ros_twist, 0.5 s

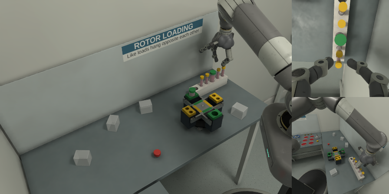R 259 -641 174, 3 -3 -100, 67 -74 4, 30, tips 0 -28 176, 30 124 157, 0 25 178, -30 125 156. Base. Camera 412 621 980, 17 -74 -65, -98 -17 -6

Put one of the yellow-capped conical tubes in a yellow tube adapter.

twist: {linear: {x: -0.001, y: 0.001, z: -0.071}, angular: {x: 0.00, y: 0.00, z: 0.00}}
gripper: {position: 0.028}
thumb: {thumb_x: 0.000, thumb_y: 0.006, thumb_z: 0.000}
index: {index_x: 0.000, index_y: 0.000, index_z: 0.000}
middle: {middle_x: 0.000, middle_y: -0.005, middle_z: 0.001}
ring: {ring_x: 0.000, ring_y: 0.000, ring_z: 0.000}
cmd_vel: {linear: {x: 0.000, y: 0.000}, angular: {z: 0.000}}
